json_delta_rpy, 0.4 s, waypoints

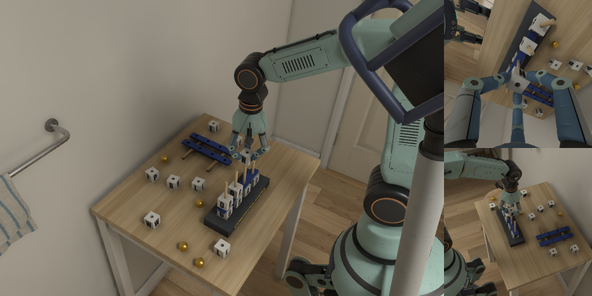R 343 -6 195, -1 -1 -100, 99 -16 -1, 34, tips 0 -24 146, 22 12 146, -22 12 146. Base. Camera 101 727 880, 30 -69 -66, -91 -42 3

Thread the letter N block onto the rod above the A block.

{"arm": {"position": {"x": 0.1, "y": -0.1, "z": -47.5}, "rotation": {"roll": 0.0, "pitch": -0.1, "yaw": 0.0}, "grip": 0.13, "thumb": {"thumb_x": 0.0, "thumb_y": 0.9, "thumb_z": -0.4}, "index": {"index_x": -3.8, "index_y": -1.1, "index_z": -1.3}, "middle": {"middle_x": 4.1, "middle_y": -1.5, "middle_z": -1.7}}}
